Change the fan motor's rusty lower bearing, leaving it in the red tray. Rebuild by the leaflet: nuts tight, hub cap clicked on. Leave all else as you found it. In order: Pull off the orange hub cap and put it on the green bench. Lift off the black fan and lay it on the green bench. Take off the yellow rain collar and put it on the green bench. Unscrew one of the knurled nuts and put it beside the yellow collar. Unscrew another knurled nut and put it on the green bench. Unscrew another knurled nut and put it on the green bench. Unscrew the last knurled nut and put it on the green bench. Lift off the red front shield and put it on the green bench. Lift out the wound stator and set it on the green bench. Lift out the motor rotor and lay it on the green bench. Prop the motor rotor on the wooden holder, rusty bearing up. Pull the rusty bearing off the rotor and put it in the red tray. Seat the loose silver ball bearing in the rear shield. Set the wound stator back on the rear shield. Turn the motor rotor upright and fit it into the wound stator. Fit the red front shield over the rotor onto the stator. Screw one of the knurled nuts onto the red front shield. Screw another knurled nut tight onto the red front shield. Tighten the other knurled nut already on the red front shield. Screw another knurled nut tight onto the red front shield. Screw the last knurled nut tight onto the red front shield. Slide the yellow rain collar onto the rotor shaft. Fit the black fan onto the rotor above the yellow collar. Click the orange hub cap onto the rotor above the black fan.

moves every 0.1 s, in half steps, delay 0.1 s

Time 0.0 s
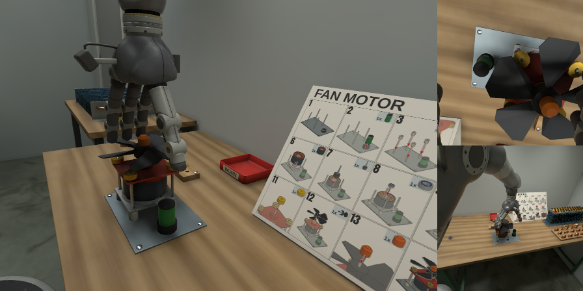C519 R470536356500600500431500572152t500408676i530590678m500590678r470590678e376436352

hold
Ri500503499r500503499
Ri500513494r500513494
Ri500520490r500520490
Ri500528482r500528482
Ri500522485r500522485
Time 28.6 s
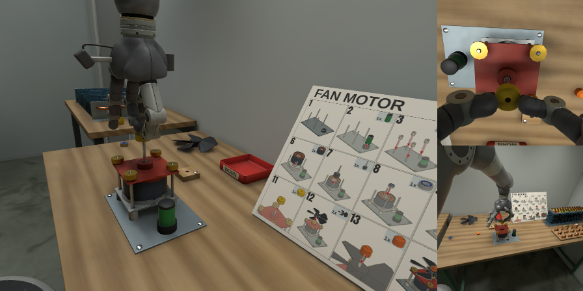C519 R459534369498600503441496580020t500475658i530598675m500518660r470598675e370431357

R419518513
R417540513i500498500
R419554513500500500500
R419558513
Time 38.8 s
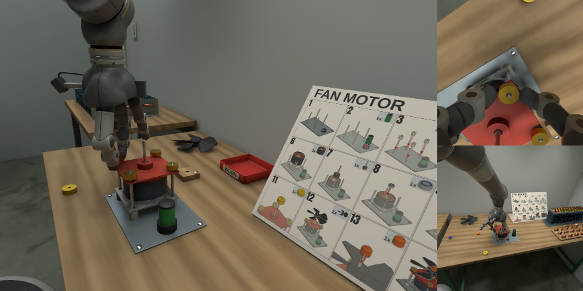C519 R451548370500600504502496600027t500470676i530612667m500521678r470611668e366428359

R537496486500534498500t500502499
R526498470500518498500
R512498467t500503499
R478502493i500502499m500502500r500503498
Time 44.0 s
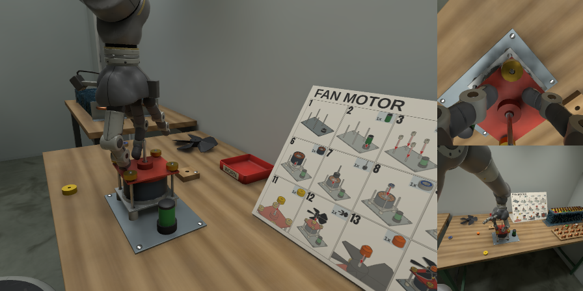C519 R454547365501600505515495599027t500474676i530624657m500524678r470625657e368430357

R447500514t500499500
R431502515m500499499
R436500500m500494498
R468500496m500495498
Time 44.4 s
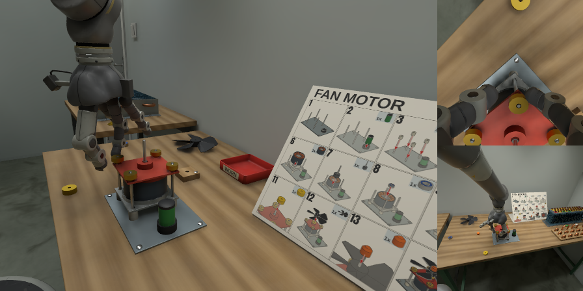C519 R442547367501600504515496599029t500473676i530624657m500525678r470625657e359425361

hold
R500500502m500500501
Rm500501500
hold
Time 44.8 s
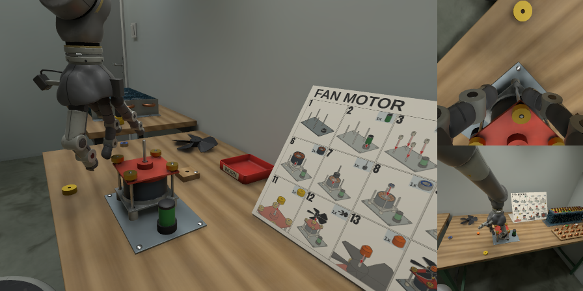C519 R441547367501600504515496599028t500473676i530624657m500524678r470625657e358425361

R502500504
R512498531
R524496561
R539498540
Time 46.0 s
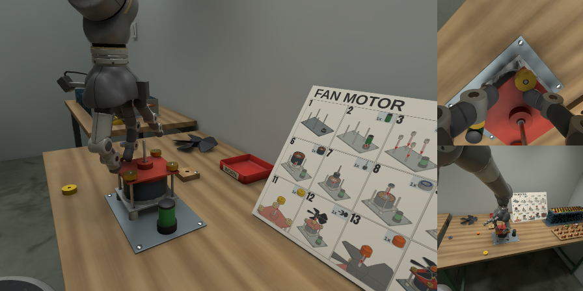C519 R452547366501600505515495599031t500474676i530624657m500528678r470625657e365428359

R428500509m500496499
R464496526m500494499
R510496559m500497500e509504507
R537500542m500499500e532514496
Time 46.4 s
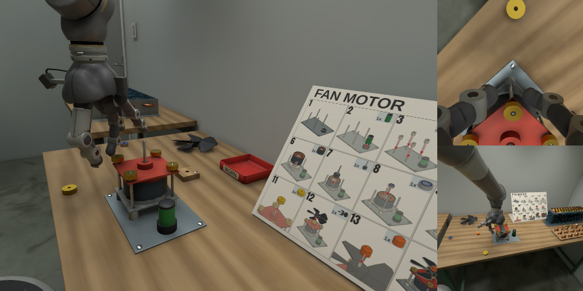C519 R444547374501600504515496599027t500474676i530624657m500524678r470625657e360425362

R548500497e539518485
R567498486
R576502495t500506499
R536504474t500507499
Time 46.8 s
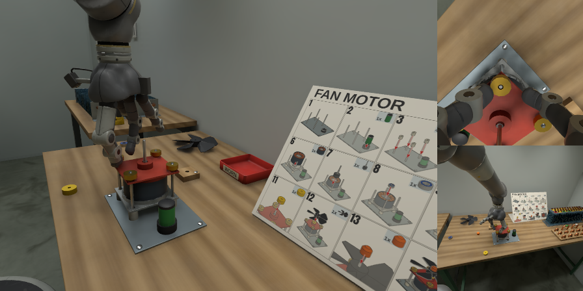C519 R458547372500600504515496599029t500472676i530624657m500524678r470625657e370430359

R490502439t500503499
R463500456t500501500
R452500503
R441500520
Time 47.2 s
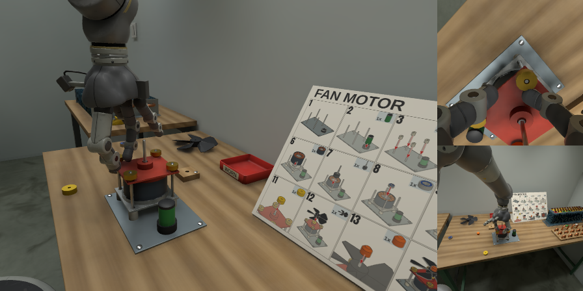C519 R452547366501600505515495599031t500474676i530624657m500528679r470625657e365428358

R427502511
R462498527
R510498559
R539498542
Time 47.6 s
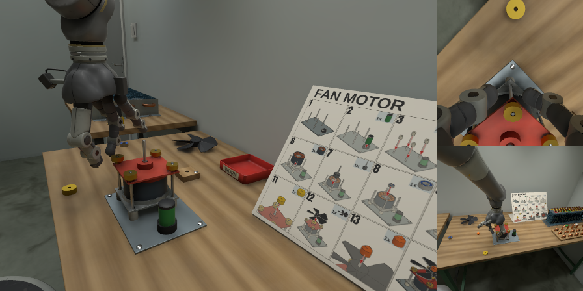C519 R444547373501600504515496599028t500474676i530624657m500525678r470625657e360425362

R548498499
R567498486
R576502495
R536504474t500507498
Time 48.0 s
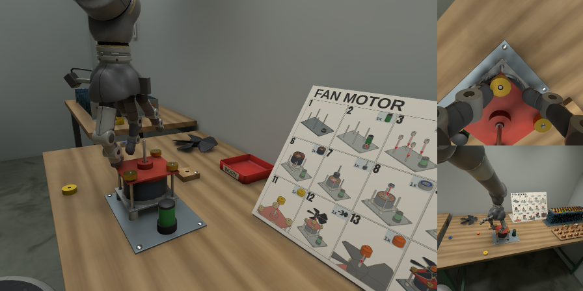C519 R457547373500600504515496599030t500471677i530624657m500524678r470625657e370430359

R490502441
R463500456t500501499
R452500501
R441500518t500499500
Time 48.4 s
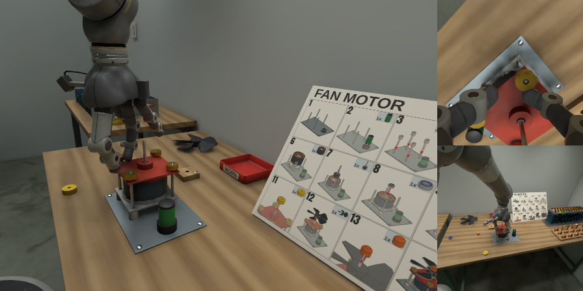C519 R452547366501600504515495599031t500474675i530624657m500528679r470625657e365428358

R429502511
R462498529m500494499
R508496560
R539498542m500499500e532514496
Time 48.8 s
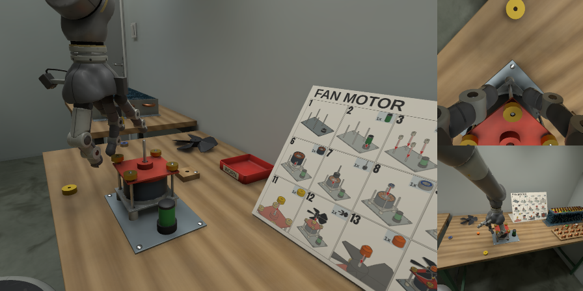C519 R444547374501600504515496599027t500473675i530624657m500524678r470625657e360425362

R548500497m500501500e539520481
R567498484
R576502495t500506499
R536504476t500507499
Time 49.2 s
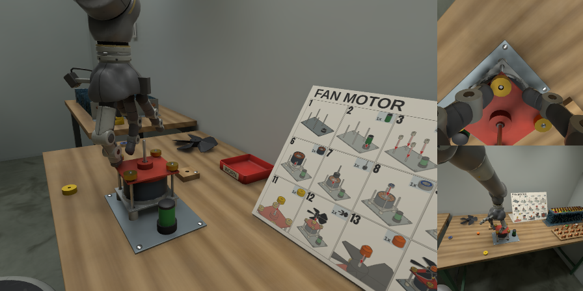C519 R458547372500600504515496599030t500472676i530624657m500525678r470625657e370430359

R490502439t500503500
R463500456
R452500501
R441500518
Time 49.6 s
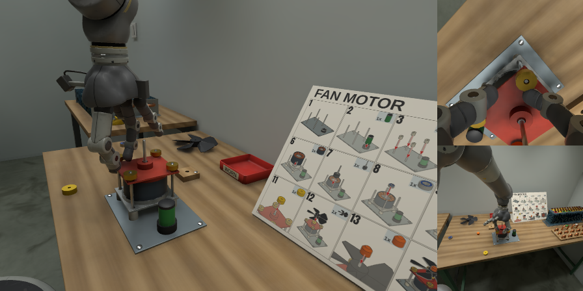C519 R452547366501600505515495599032t500474676i530624657m500528679r470625657e365428358

R428502509m500496499
R464498528m500494499
R510498561m500497500
R539500544m500499500
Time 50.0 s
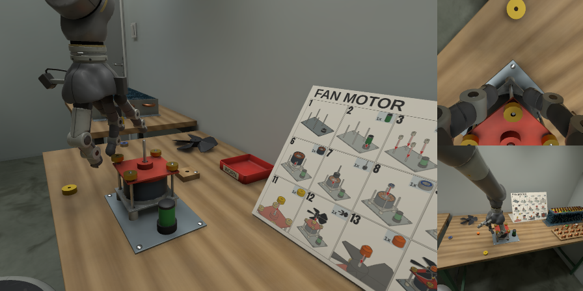C519 R445547375501600504515496599028t500473676i530624657m500524678r470625657e360425362

R548500499
R567496484
R584498492
R544504493t500508498
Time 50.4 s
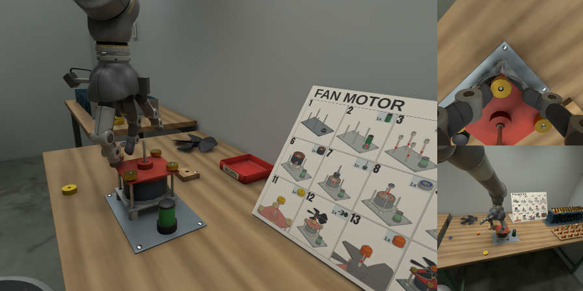C519 R457547373500600504515496599030t500471677i530624657m500524678r470625657e370430359

R496500474t500503499
R466498478
R456500497
R466500506
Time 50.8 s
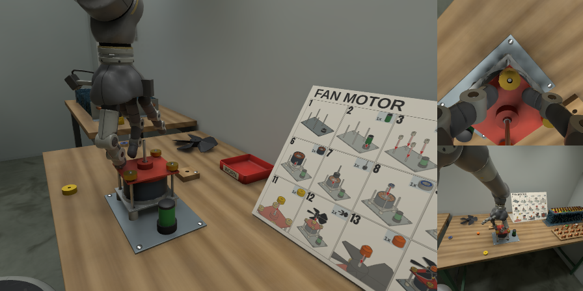C519 R451547370501600504514496599027t500474676i530624657m500524678r470625657e366428359

hold
hold
Rm500497500
Rm500495500
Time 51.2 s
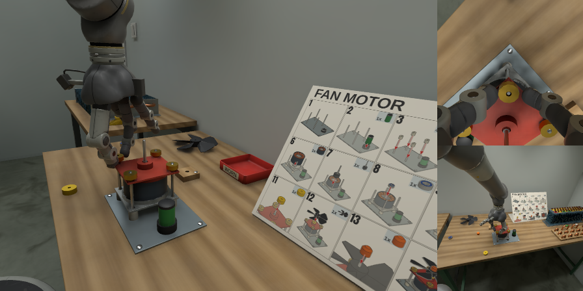C519 R450547370501600504515496599027t500474676i530624657m500524678r470625657e365428359

hold
Rm500495500
Rm500495500
Rm500499500
Rt500503499i500499501m500495498r500498502
Rt500505499i500493506m500494497r500494505
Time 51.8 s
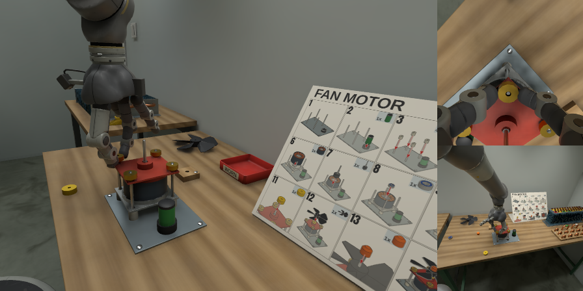C519 R450547370501600504515496599021t500474676i530624657m500518678r470624657e365428359

Rr500493506
Ri500492506m500494498r500493506
Ri500492506r500492506
Rt500504499i500492506m500493498r500492506
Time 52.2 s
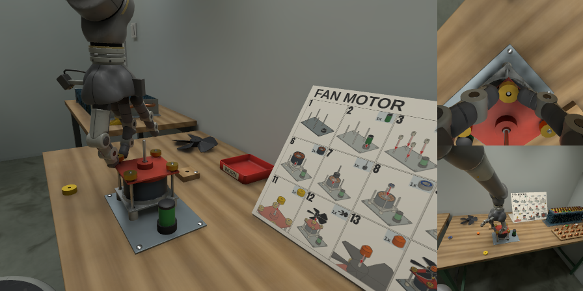C519 R450547370501600504515496599020t500475676i530614665m500518678r470615665e365428359

Ri500492505
R498500500500498500500t500505498i500492505m500492497r500493504
R498498500500480500500i500493505r500494504
R498496500500460500500i500492505m500491497r500493504e499504486
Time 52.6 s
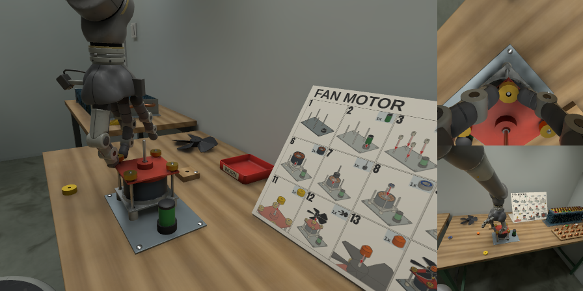C519 R450547370500600504504496600020t500475675i530606671m500518678r470607670e365428359

R500480500500464500500t500506499m500490497r500493504
R496462498500482500500t500506498i500498501m500489496
R478472495500498500500t500506498i500498501m500489496r500495503
R459500493500508500500t500505499i500499500m500494498r500496502
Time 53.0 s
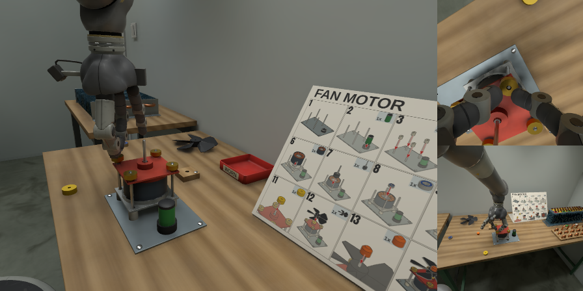C519 R448542370500600504492496600005t500480674i530601674m500509675r470601674e361426359

R449530487500514500500t500498502i500519487m500505504r500519487
R463532492500512500500t500500502i500524483m500503504r500525483
Rt500501502m500502503
R500502500t500503501m500497501
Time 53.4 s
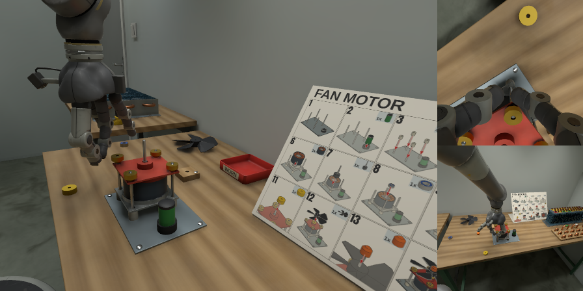C519 R441546368501600504500496600006t500482676i530622659m500510678r470623659e357425360

Rt500504500i500504497m500496500
Rt500502500m500500501
R500486500t500492500m500514500
R500462500t500490500m500515500
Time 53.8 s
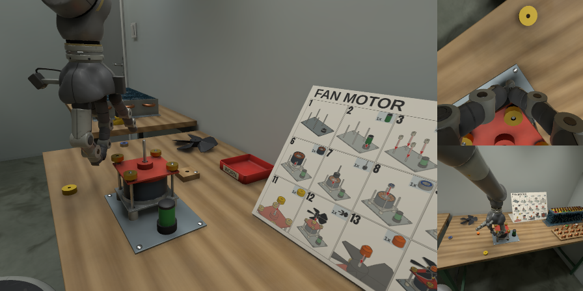C519 R441544368500600504499496600010t500481676i530625657m500514678r470624657e357424360

R512454503500516500500t500495500m500510499
R533464508500540500500t500494500m500508500
R543484509500546502500
R539500509500538502500
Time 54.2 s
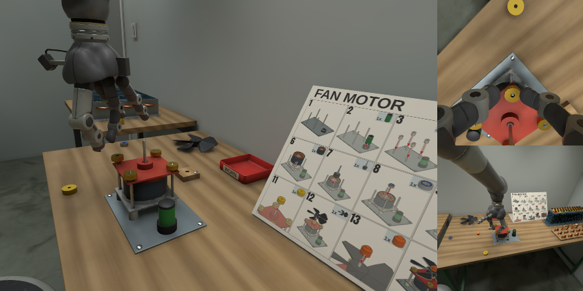C519 R448538370501600504526496596027t500474676i530625657m500524678r470624657e358425361

R524504506500524500500
R510502503500510498500
hold
hold
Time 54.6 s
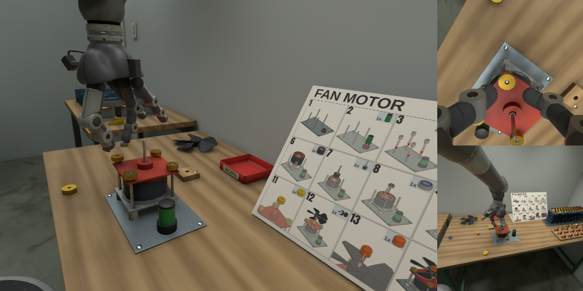C519 R450538370502600504534496594029t500473676i530625657m500525678r470624657e360426361

R502502496500498500500m500499500
R515514483500484500500
R528526468500472500500
R526538468500474500500
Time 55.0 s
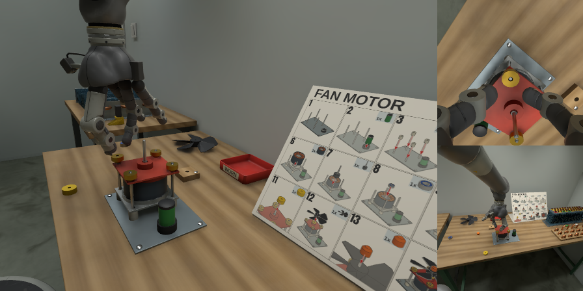C519 R453541366501600504523496597028t500473676i530625657m500524678r470624657e364428359

R513542483500482500500
R484526505
R457508519
R437498516
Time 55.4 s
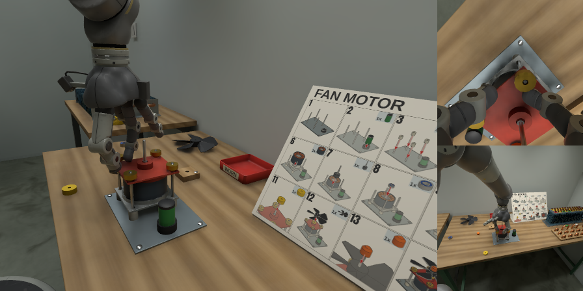C519 R452547366501600504515496599032t500473676i530625657m500528679r470624657e365428358

R425500511
R466496532m500494498
R512496559m500498499
R541498537
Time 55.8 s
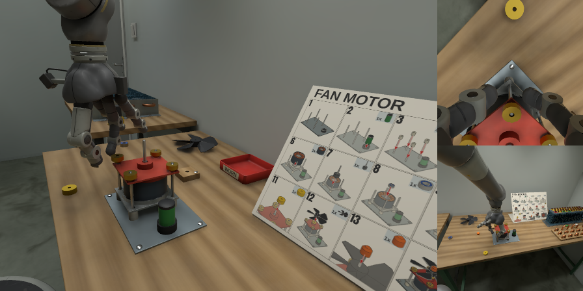C519 R444547374501600504515496599028t500473676i530625657m500524678r470624657e360426362

R550498495
R569498483e548526475
R580500491t500506499
R534504470t500508498
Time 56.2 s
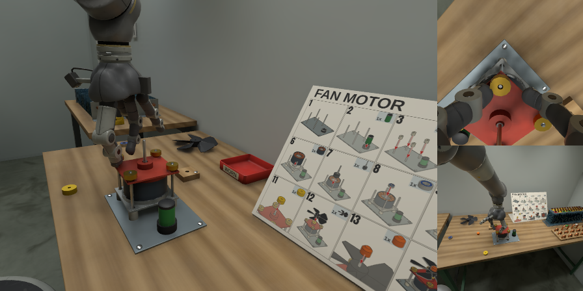C519 R457547372500600504516496599030t500471676i530625657m500524678r470624657e370431358

R486502441t500504499
R459500463t500501500
R452500505
R439500518
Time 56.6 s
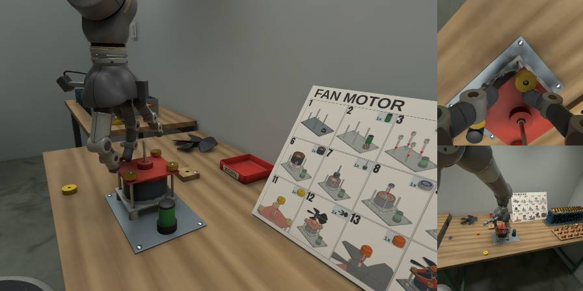C519 R452547366502600504515496599031t500474676i530625657m500528679r470624657e365428357

R425502513
R466496530m500494499
R514496559m500498500
R541498537
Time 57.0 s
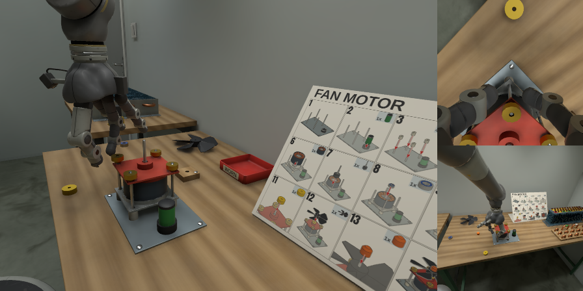C519 R444547374501600504515496599027t500473676i530625657m500524678r470624657e360426361

R548500495m500501500
R569498483
R583500488
R534504472t500508498
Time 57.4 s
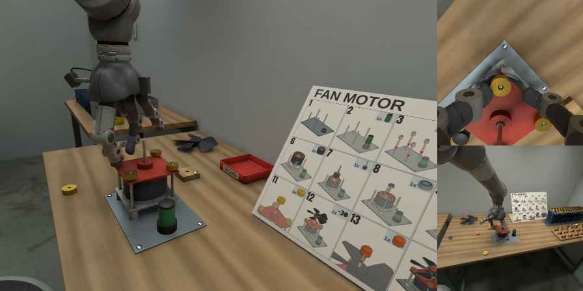C519 R457547372500600504516496599030t500471677i530625657m500525678r470624657e370431358

R486500441t500503499
R461500460
R452502503
R439500518t500499500
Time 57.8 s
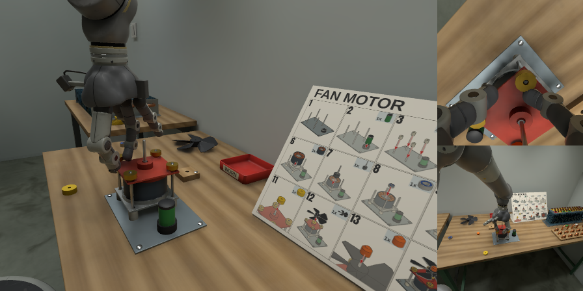C519 R450547367501600504515496599032t500474676i530625657m500530679r470624657e365428358

R425502513m500495499
R466496532m500493499
R514498559m500498500
R541500537
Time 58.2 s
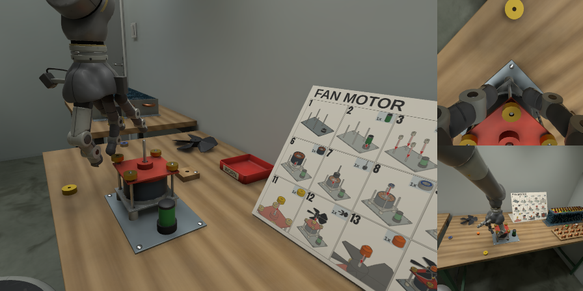C519 R444547374501600504515496599027t500473676i530625657m500524678r470624657e360425361

R548500495e539522479
R569498483
R583498488t500506499
R534504472t500508499
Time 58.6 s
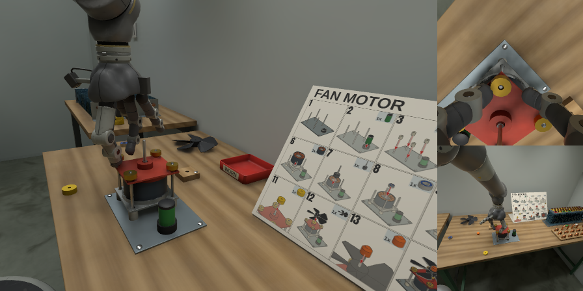C519 R457547372500600504516496599030t500471676i530625657m500524678r470624657e370431358

R484500441t500503500
R459498461t500501500
R452500503
R439502518
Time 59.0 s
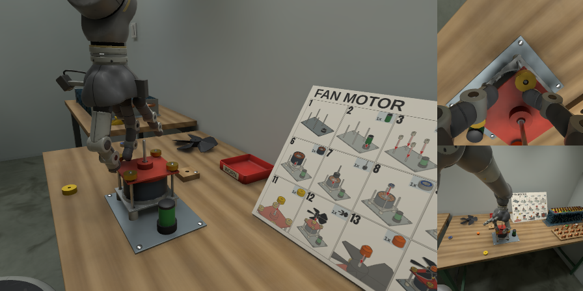C519 R452547366502600504515496599032t500474676i530625657m500529679r470624657e364428357

R425502513
R468496532m500494498
R514498559m500498499
R541500537500498502500
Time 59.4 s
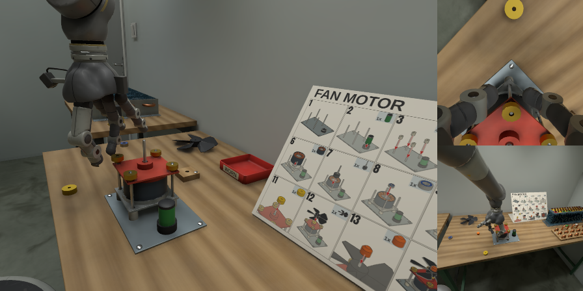C519 R444547374501600504515496599027t500474676i530625657m500524678r470624657e360426361

R548500495
R569498485
R582500491
R534504470t500507498
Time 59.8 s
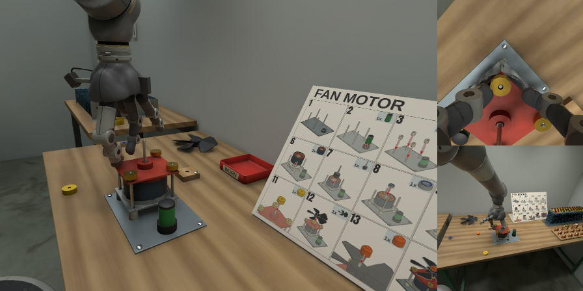C519 R458547372500600504515496599029t500472676i530625657m500524678r470624657e370431358

R486500441t500503499
R459498463
R452500505
R439500518
